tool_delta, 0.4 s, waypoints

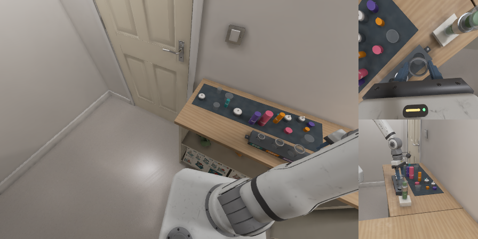R 630 588 226, 14 99 6, 40 0 -92, 50. Base. Camera 1569, 0 83 56, 100 0 0

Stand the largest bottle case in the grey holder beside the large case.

R496500524500500500494 B500500500
